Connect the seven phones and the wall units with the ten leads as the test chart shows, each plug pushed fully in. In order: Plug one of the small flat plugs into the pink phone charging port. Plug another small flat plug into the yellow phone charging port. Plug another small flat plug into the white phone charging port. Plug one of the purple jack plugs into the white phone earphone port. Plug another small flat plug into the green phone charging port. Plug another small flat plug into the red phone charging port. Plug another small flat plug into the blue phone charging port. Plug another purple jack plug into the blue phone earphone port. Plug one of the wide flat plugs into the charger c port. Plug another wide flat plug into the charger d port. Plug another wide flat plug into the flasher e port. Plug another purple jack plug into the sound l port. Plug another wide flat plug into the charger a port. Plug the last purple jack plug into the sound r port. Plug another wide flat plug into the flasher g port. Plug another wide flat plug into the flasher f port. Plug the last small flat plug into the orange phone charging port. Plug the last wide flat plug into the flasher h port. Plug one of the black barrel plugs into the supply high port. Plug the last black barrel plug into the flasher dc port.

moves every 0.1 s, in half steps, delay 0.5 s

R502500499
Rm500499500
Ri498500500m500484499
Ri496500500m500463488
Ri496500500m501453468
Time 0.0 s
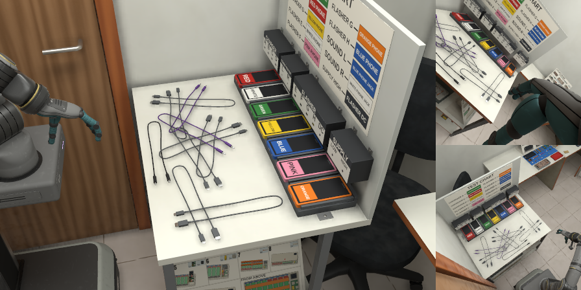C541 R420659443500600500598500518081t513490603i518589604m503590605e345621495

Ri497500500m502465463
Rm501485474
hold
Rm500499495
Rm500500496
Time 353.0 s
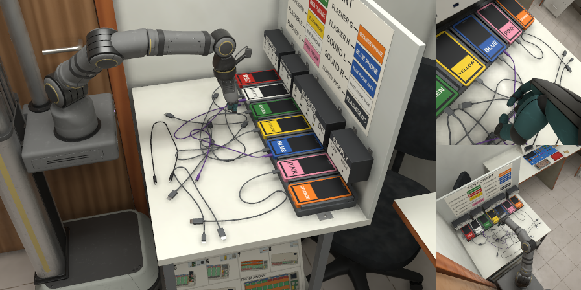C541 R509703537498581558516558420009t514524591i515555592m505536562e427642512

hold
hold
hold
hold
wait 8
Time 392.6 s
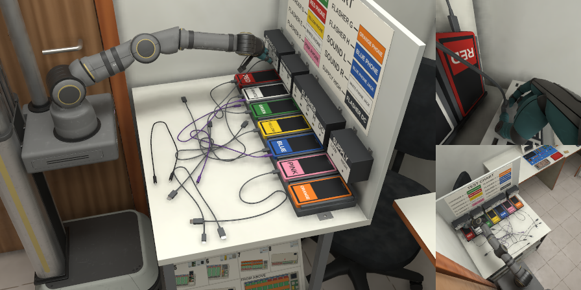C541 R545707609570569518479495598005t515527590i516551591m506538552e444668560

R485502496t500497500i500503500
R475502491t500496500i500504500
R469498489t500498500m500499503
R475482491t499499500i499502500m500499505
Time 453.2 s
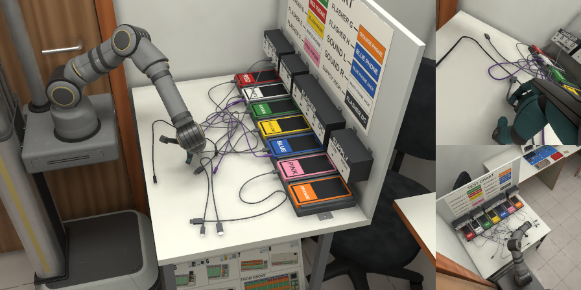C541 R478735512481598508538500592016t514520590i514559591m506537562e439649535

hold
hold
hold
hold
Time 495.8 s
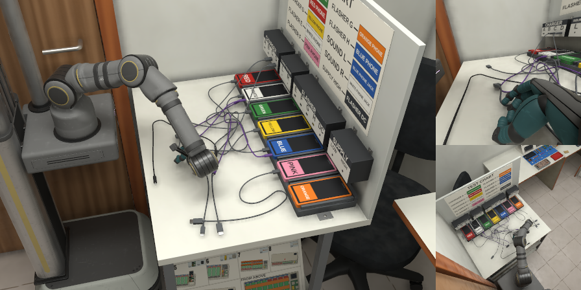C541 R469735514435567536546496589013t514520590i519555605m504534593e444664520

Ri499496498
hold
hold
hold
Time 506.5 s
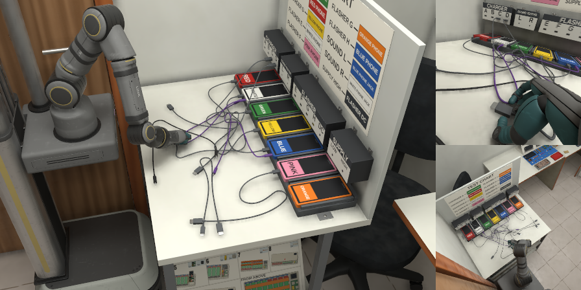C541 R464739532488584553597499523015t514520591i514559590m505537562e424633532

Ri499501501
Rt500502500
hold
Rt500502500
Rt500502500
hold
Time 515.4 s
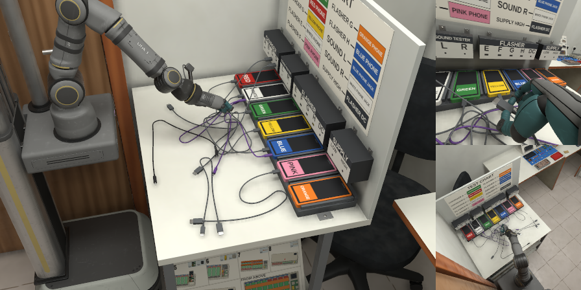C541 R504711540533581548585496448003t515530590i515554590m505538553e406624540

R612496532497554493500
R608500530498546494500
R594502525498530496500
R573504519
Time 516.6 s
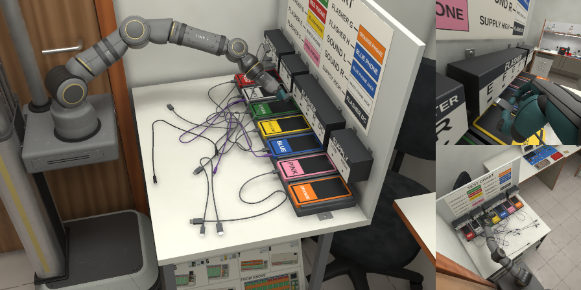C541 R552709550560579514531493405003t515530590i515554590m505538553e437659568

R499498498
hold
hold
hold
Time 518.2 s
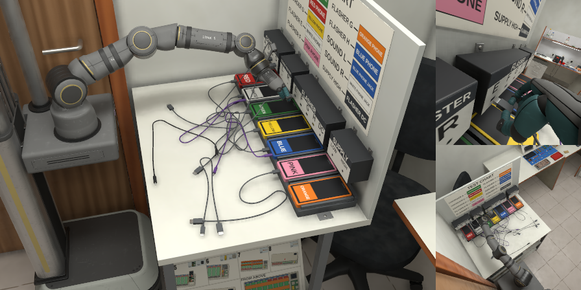C541 R553709550547588504532488406003t515530590i515554590m505538553e442666563

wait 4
R499498498509502501500
R499498498518504501500
R501498497524504501500
R502498499524504501500
hold
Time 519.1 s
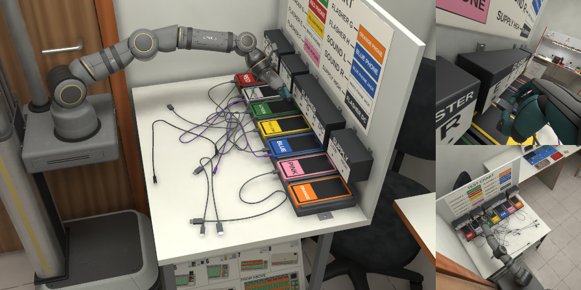C541 R553709550546589504532488406003t515530590i515554590m505538553e443667563

R504498500509502501500
hold
R506500499
hold
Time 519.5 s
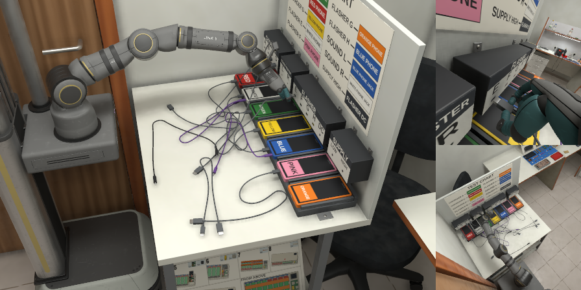C541 R553709550546588512530497405003t515530590i515554590m505538553e443666561

R504498500
R507496501492500497500
R508496503485500496500
R508498503480498493500
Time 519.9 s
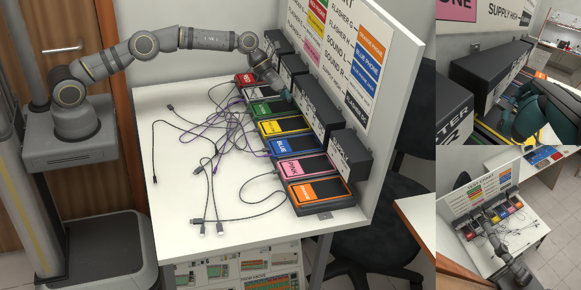C541 R553709550546587516529503404003t515530590i515554590m505538553e444666559

R506498504482498493500
R506498504496498495500
R508498503511500500500
R507498501524500505500
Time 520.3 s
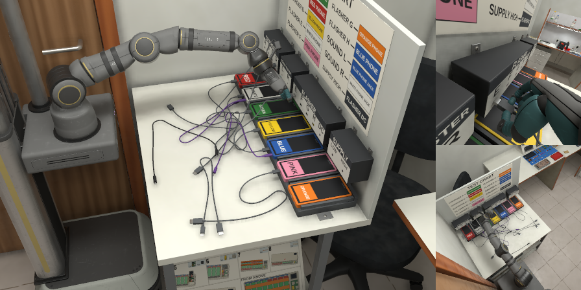C541 R554709550547587514529500404003t513530590i515554590m505538553e444667558

R507498501529500507500
R507498501528498505500
R507498501524498505500
R505498502510498502500
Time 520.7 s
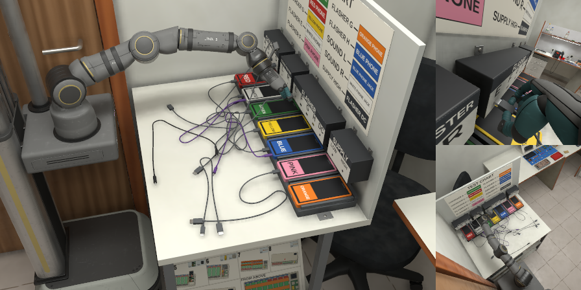C541 R554709550549587508529493405003t513531589i515554590m505538553e444668561

R505500502495498498500
R505500502485498496500
R506498504483500496500
R506498504488500497500
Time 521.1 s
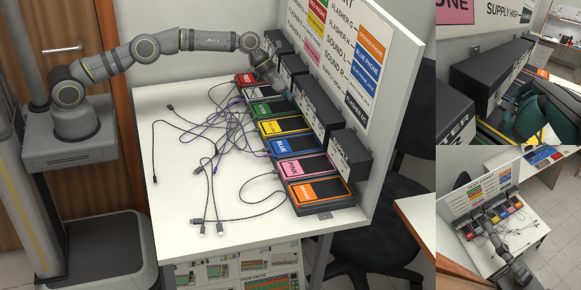C541 R554708551547586522528509405003t513531589i515554590m505538553e445667557

hold
R505498502497498499500
Rt505513494i503486493
hold
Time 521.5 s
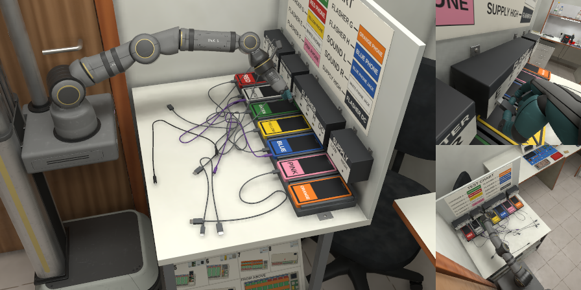C541 R555708551547586520529507404002t513531588i515554590m505538553e445667557

hold
hold
R503498503
R499498503
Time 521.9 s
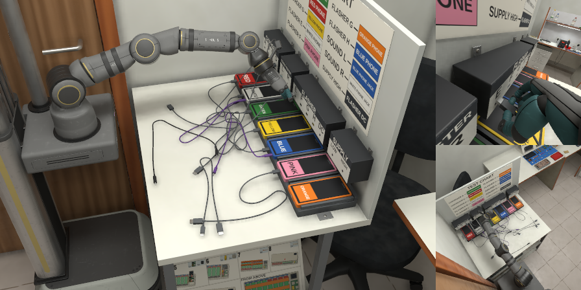C541 R555708551548586517528503404002t513531589i515554590m505538553e445668558

R494498502500500500500
R491498499
hold
hold
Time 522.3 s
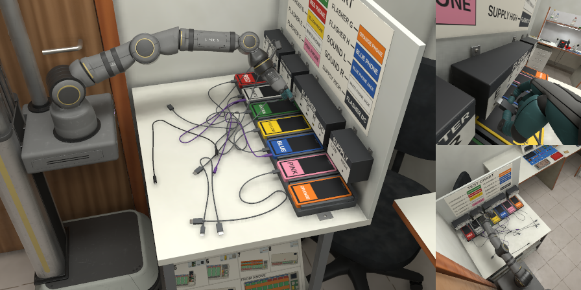C541 R554708550548586517528503404002t513531589i517554591m505538553e445668558

hold
R499500498
hold
hold
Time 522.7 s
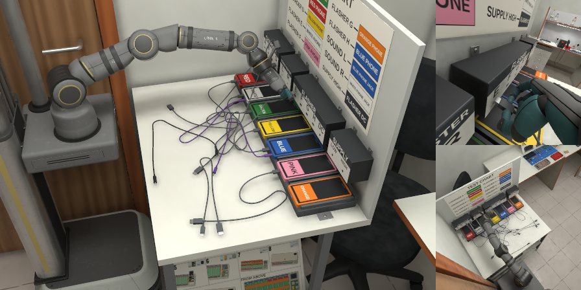C541 R554708551548586517528503404002t515531589i518554591m505538553e443665559

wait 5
R500502500495506493500t504513494i500486492
R501506502491514489500
R500510504487518484500
R500510504487520484500
R502508504491514489500
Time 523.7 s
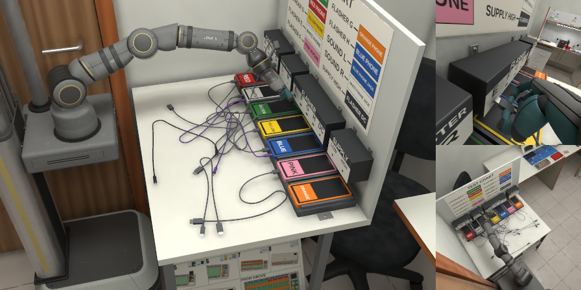C541 R553708550548586516528503404002t515531589i518554591m505538553e443664560

R504504500
R506500499
R506498499
R504496500
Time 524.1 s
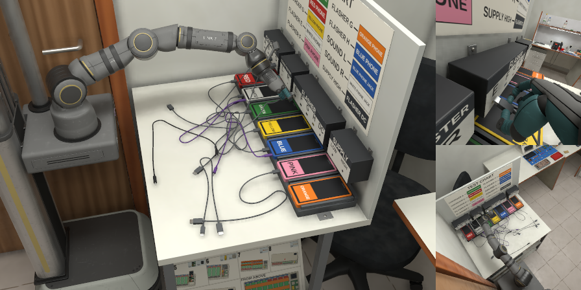C541 R553709551553584510522497403002t516531589i518554591m505538553e443666562

R504492500499500498500t504513493i499486491
R505492502492500497500
R505492502485500496500
R504494500481500495500i503487493
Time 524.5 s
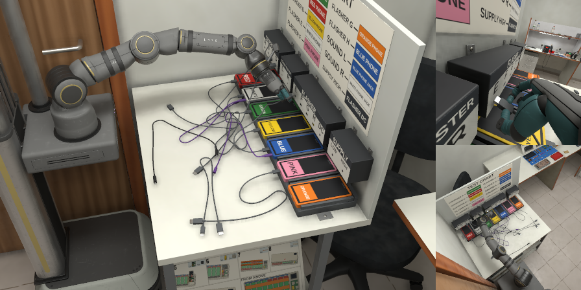C541 R554710551557582503516492402002t516531589i518554591m505538553e443670564

R505496502483498496500
R504498500495498498500
R504498500511498500500
R503498501523500503500i501486492
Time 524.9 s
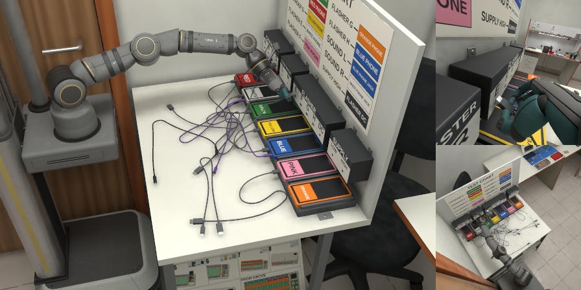C541 R555709551558581502516491402002t516531589i515554590m505538553e444671563

R502498499530500504500
R502498499529500507500i499485491
R502496499524500505500t503513494i495485490
R502498499508500503500i497486491
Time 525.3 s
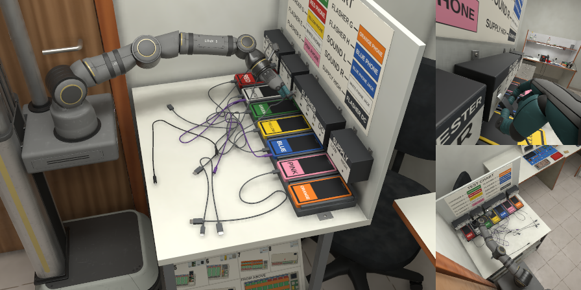C541 R555709551560580495516482403002t517531589i517554591m505538553e444673564

R502498499496498500500i502488494
R503500501486498497500
R503500501483500496500
hold
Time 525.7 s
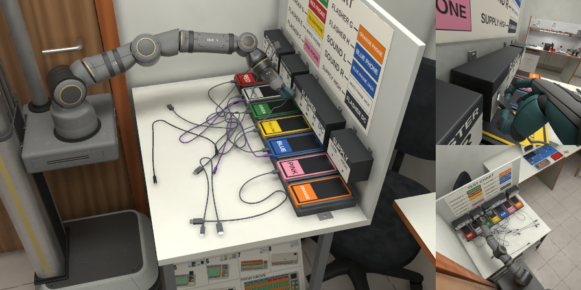C541 R556709551558581508516498401002t516531589i517553590m505538553e444670561

R503498501493500499500
hold
hold
hold
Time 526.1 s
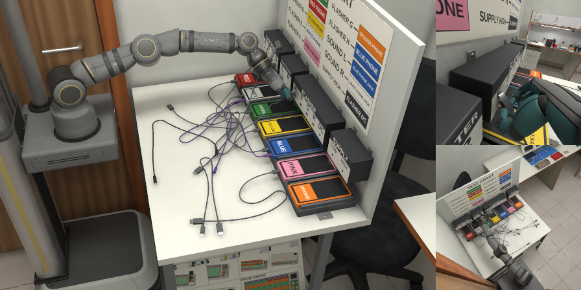C541 R556709551558581507516498401002t518531590i515553590m505538553e444671561

hold
hold
hold
hold
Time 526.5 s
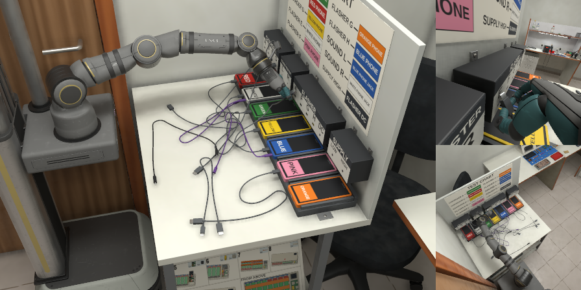C541 R556708552560580503516492402002t519531590i515553590m505538553e444672562

Rt500513493
hold
hold
hold
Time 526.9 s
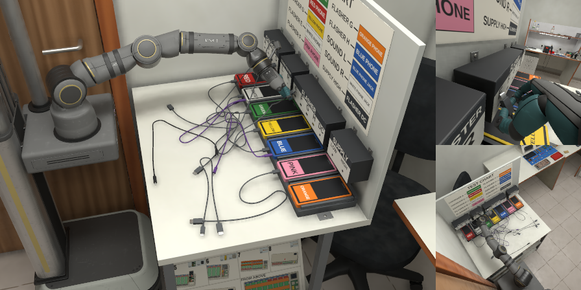C541 R556708552560580503516492402002t519531590i515553590m505538553e444672562

hold
R494500496
R485500496
R478500494
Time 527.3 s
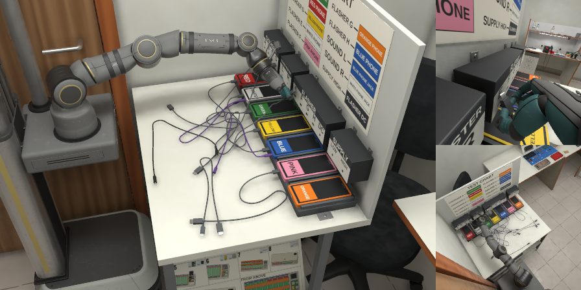C541 R556708552560580503516492402002t518531590i515553590m505538553e444672562

R478500494
R484498494
hold
Rt499513492
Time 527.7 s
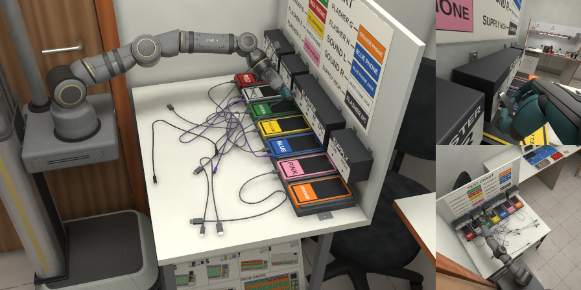C541 R555708551560580503516492402002t518531590i515553590m505538553e444672563

hold
hold
hold
R499500498
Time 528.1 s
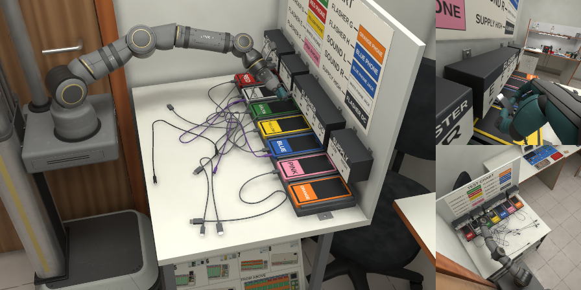C541 R552708551559580503516492402002t518531590i515553590m505538553e440666567

R499502498
R500514500
R500530500
R504542500
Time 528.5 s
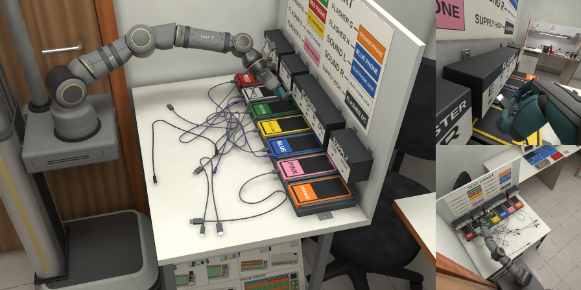C541 R552708551559580503516492402002t517531590i515553590m505538553e440666567

R507546501
R513538501
R516526502
R516512502
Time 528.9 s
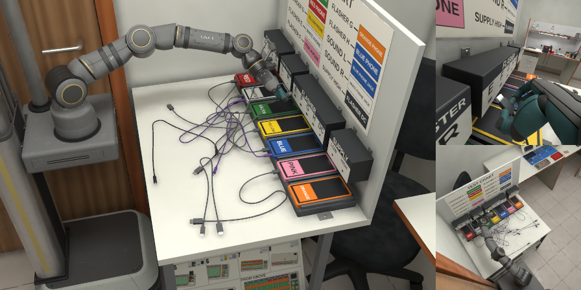C541 R552710551559580503516492402002t517531590i515553590m505538553e440666567

R514502503
R509494501
R504486498
R499484498
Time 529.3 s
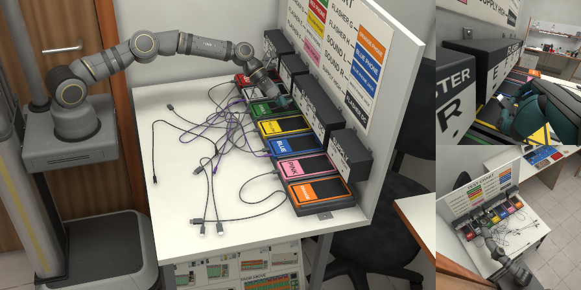C541 R554717551559581503516492402002t517531590i515553590m505538553e442671567

R497482499
R497482499
R497482499
Rt500513493i503487493
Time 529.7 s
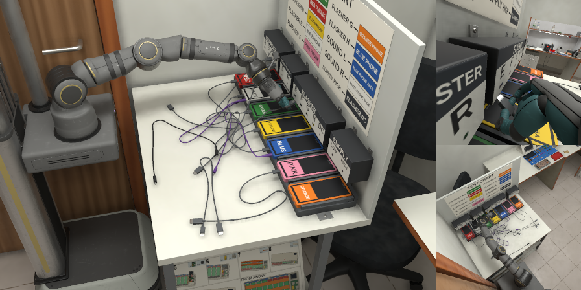C541 R556718551559581503516492402002t517531590i515553590m505538553e444675564

hold
R495492498
R488492498
R482488499
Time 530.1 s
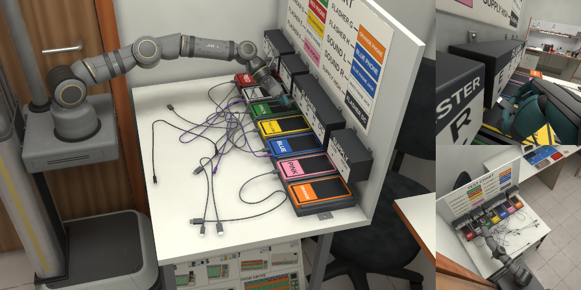C541 R555715551559581503516492402002t516531590i515553591m505538553e444674564

R479482496
R482478495
R489472496
R496478500t504514492i500485492
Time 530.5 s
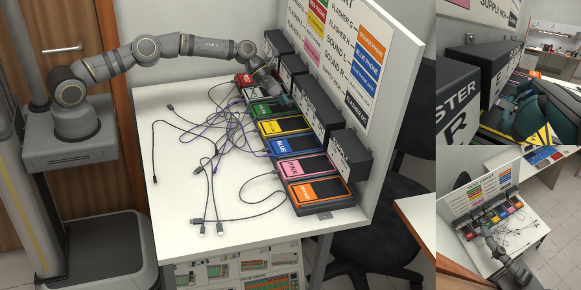C541 R554715551559581503515492402002t515531590i518554591m505538553e443671565

R499486498
hold
hold
hold
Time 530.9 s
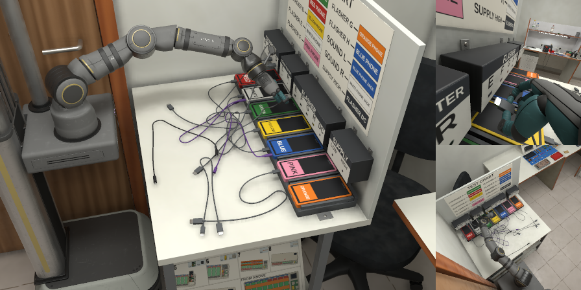C541 R551711550559580503516492402002t513531590i518553590m505538553e440666568

hold
hold
hold
R504504498502496504500
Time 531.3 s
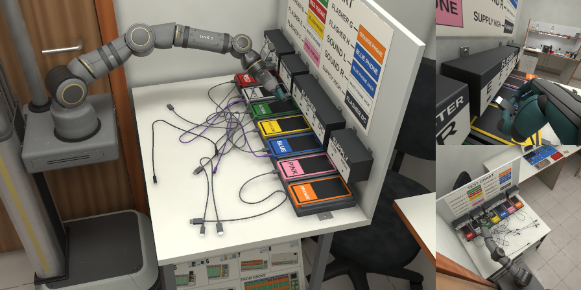C541 R551709550559580503516492402002t515531590i515553590m505538553e440665568

R510508498504490509500
R516510497505488511500
R516506497507488510500
R512504497506490508500
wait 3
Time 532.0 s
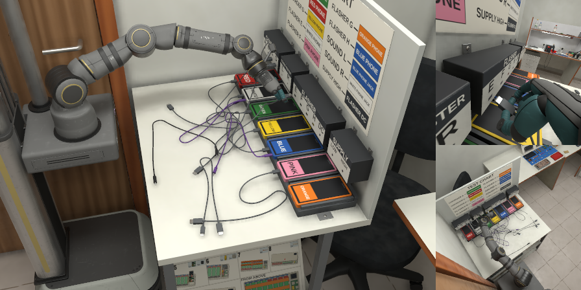C541 R552710550557582506519494402002t515531590i515553590m505538553e440666566

hold
Rt503515491i503486493
hold
hold
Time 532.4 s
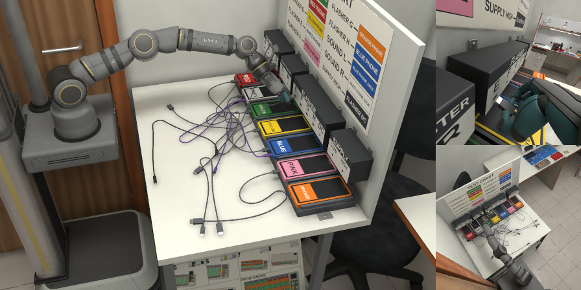C541 R554711550552585511524497403002t515531590i515553590m505538553e443667562

R502498499
hold
R504500500
R506500499
hold
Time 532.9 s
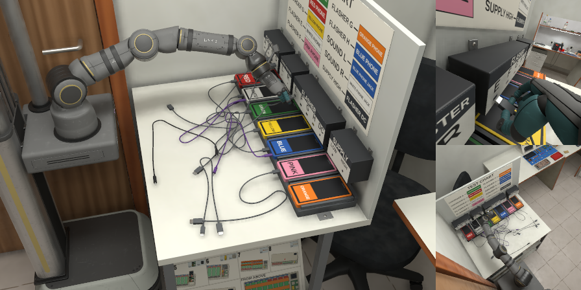C541 R554711550552584511525497403002t515531590i515553590m505538553e443667562

hold
hold
hold
hold
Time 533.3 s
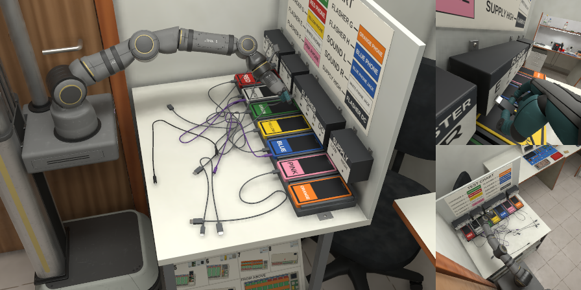C541 R554711550552584511525497403002t515531590i515553590m505538553e443667562

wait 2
R500496500500504496500
R501492502501508493500
R501490502501508493500
R500490500
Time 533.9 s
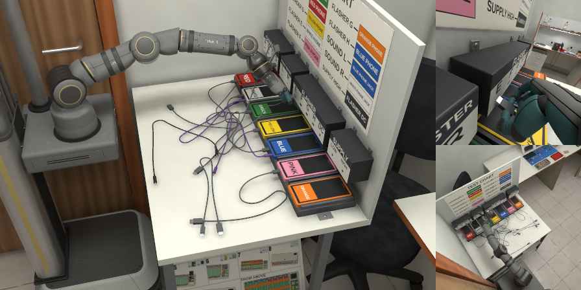C541 R555711550552584511524497403002t515531590i515553590m505538553e444668561

R500490500
R502488499
R502488499
R502488499
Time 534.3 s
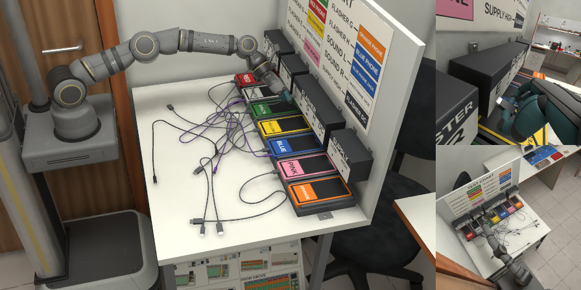C541 R555711551555583510521497402002t514531590i515553590m505538553e444669562

hold
hold
hold
hold
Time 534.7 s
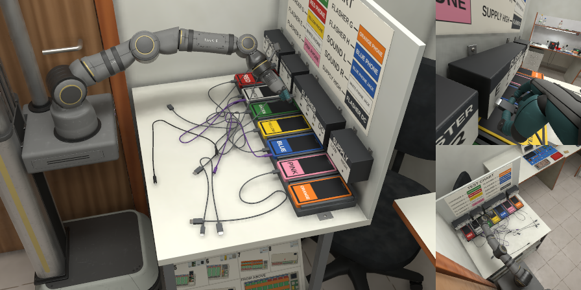C541 R555710551556583509520497402002t513531590i515553591m505538553e443668562

hold
hold
hold
hold
hold
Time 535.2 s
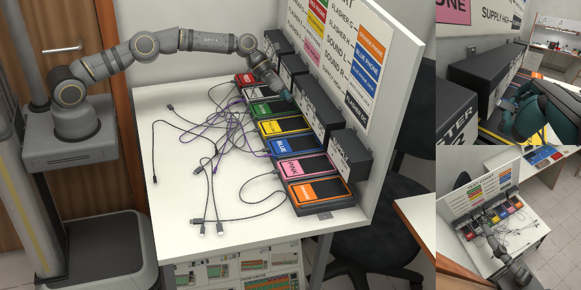C541 R555710551555583509520497402002t513531590i515553591m505538553e443668562

hold
hold
hold
hold
hold
hold
Rt506515492
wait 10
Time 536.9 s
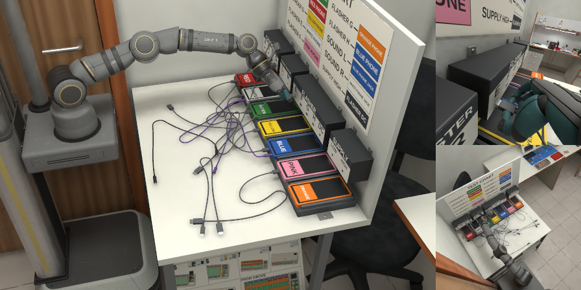C541 R555710551555583509520497402002t514531590i515553591m505538553e443668562

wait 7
R504490500500498500500
R504488500496498502500
R505488502488498498500
R505490502481498495500
R506492504478498494500t507515491
R506494504480500493500
R506492504494500496500
R506492504511500500500
R507490501526498504500
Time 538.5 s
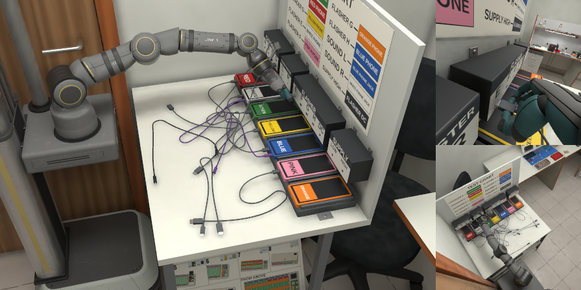C541 R555709550555583506521494402002t513531590i515553591m505538553e444669561

R507490501533498505500
R506490499535498505500
R505490502529498501500
R505494502512500497500
